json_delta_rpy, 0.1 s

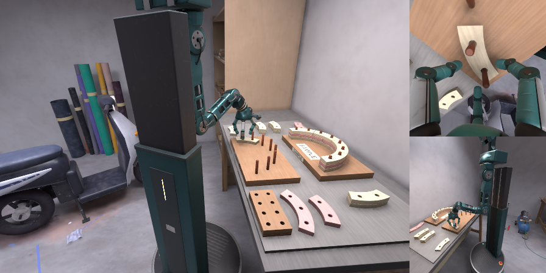R 387 -132 85, 1 -1 -100, -70 71 -2, 70, tips 0 -42 152, 41 24 153, -35 20 152. Base. Camera -622 -445 573, 79 44 -43, 47 -88 -5

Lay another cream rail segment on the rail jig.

{"arm": {"position": {"x": -0.4, "y": 0.0, "z": 9.1}, "grip": 0.49}}
